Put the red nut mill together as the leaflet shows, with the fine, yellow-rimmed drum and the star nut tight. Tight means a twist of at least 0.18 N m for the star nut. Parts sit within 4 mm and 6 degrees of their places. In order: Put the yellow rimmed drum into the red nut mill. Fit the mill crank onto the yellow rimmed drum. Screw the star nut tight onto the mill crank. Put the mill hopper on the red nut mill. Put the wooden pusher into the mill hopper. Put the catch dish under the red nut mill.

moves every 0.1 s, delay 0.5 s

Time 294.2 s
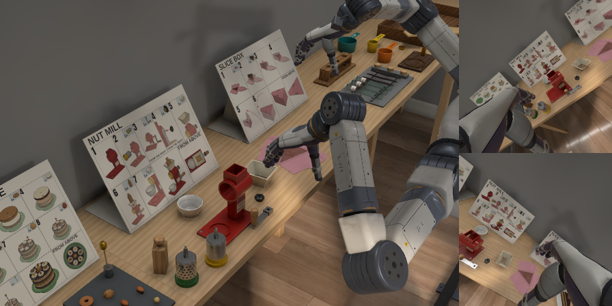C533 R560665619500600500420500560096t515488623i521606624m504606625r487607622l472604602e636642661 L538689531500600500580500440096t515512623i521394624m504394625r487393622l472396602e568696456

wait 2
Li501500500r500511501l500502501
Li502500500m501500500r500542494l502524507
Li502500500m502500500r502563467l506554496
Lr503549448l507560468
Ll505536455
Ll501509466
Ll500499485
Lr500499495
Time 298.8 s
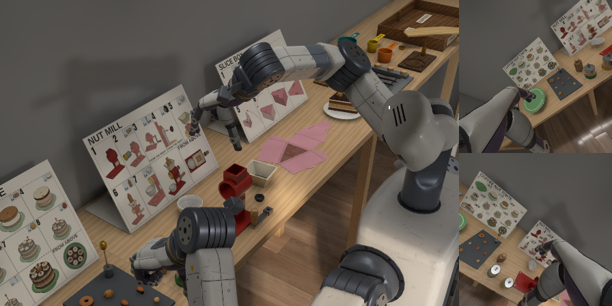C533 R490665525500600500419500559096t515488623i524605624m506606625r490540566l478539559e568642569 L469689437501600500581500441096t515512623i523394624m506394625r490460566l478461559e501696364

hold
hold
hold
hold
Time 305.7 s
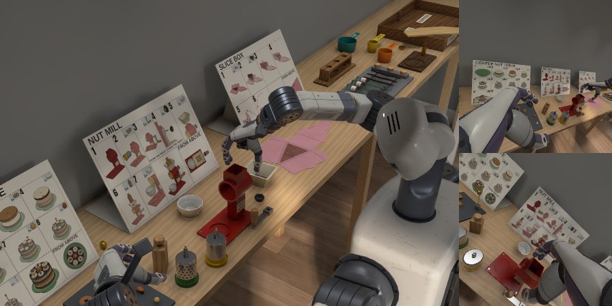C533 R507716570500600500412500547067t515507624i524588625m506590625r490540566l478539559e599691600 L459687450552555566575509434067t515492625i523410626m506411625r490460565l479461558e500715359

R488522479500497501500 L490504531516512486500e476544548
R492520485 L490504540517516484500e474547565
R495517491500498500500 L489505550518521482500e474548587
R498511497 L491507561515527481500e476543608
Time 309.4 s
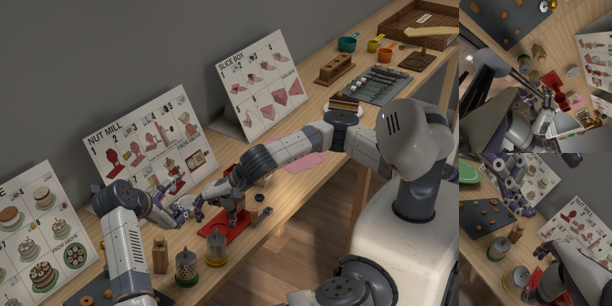C533 R491738543500600500407500537071t515503624i524590625m506590625r490540566l478539559e575700591 L470707528559500581486401510078t515500624i523407625m506406625r490460566l479461559e466712420

R500527500
R500532501
R500531501
R500524500
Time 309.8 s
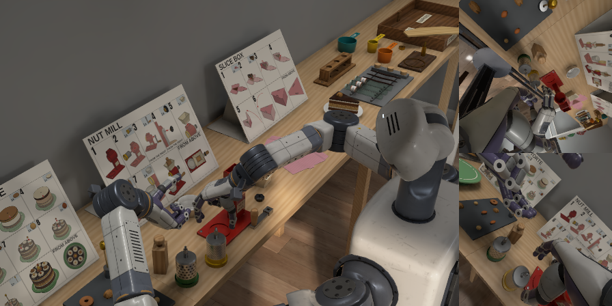C533 R491738543500600500407500537071t515503624i524590625m506590625r490540566l478539559e575700591 L470707528559500580486401510078t515500624i523407625m506406625r490460566l479461559e466712420

R500517499
R500511499
R500506500
hold
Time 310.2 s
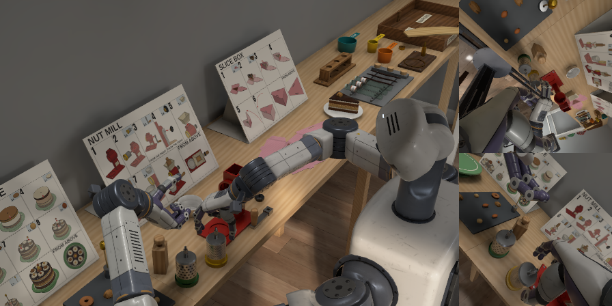C533 R491749543500600500407500537071t515503624i524590625m506590625r490540566l478539559e576705590 L470707528559500580486401510078t515500624i523407625m506406625r490460566l479461559e466712420

hold
hold
hold
Rt500506500i500494500m500494500
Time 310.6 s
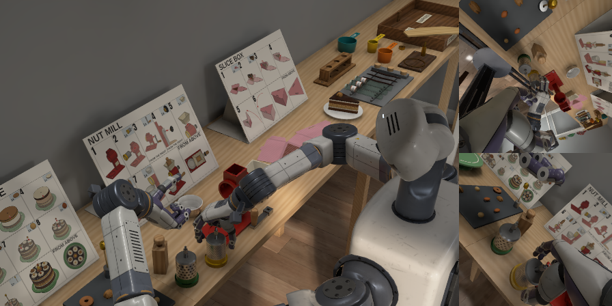C533 R491756543500600500407500537071t515503624i524590625m506590625r490540566l478539559e576710590 L470707528559500580486401510078t515500624i523407625m506406625r490460566l479461559e466712420

Rt500512500i500488500m500488500
Rt500511500i500488500m500488500
Rt500510500i500495500m500495500
Rt500498500i500496500m500495500
Rt501511498i499493499m500494498r500500498l501501499
Rt502526494i499486497m500487496r500500497l501501498
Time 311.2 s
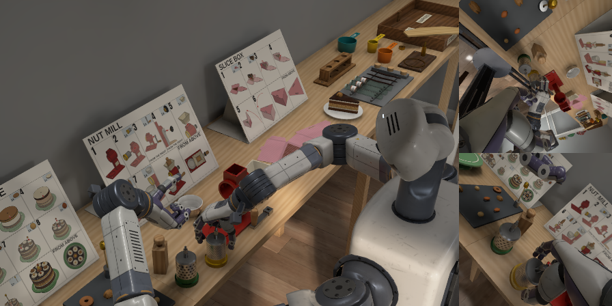C533 R491756543500600500407500537065t515507625i524586625m506586625r490540566l478539559e577710590 L470707528559500580486401510078t515500624i523407625m506406625r490460566l479461559e466712420

Rt503538489i498483496m499484495r500500497l501500497
R500498500t503535491m499485496r500500497l501500497
R500492500i498481496m500483495r500500497
R500484500499501500500t502531492i499483497m500485496r500500497l500500498
R501472503493506498500t502526494i499486498m500488497r500500497l500500498e500485503
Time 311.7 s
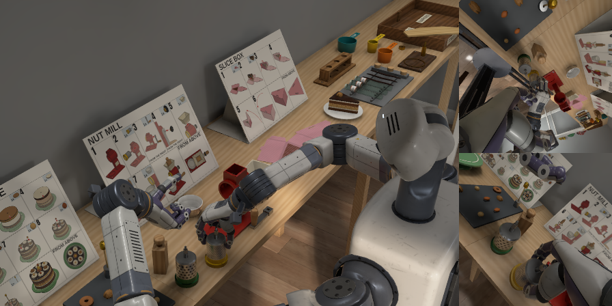C533 R491756543500600500407500537048t515514624i524577625m506576625r490540566l479539559e577710590 L470707528559500580486401510078t515500624i523407625m506406625r490460566l479461559e466712420

R501461507486512495500t501521496i499489499m500491498l500500498e501482504
R503457514479518493500t501516498i499491499m500492499r500501497l500501498e505485505
R504458518474522491500t501513498i499492499m500494499l500501498e508487506 L500500500
R505461521473523491500t501510499i499493499m500495499
